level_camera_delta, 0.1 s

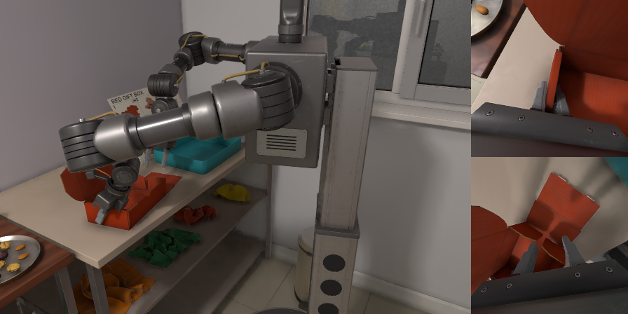R -294 550 1198, -24 97 -5, 87 24 44, 50. L -418 623 962, -50 86 12, 33 6 94, 13. Base. Camera 649, 0 40 92, 100 1 0

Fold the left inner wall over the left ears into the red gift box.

R496502500500500499500 L496503501501500500499 B500500500
